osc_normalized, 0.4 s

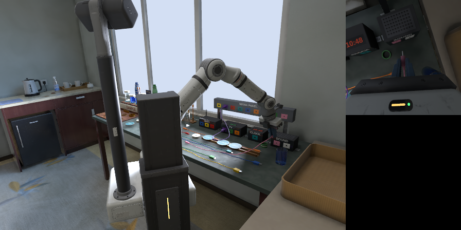R 156 -686 114, 11 -36 -93, -95 -30 0, 11. Base. Camera -815 88 615, 93 -19 -30, -22 -97 -6

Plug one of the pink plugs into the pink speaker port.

[0.077, -0.066, -0.353, 0.009, 0.005, 0.302, 1.00, 0.000, 0.000, 0.000]
